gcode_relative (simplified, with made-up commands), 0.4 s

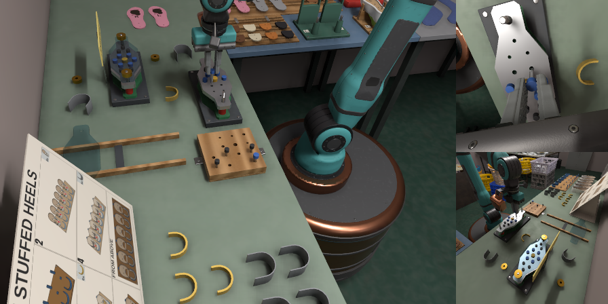R 466 -37 887, 0 0 -100, 100 6 0, 14. Camera 650 865 1512, -19 -67 -72, -98 20 7

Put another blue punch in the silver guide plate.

G91 G1 X-0.5 Y-0.6 Z-27.2 A0.0 B0.0 C0.0 S11.0
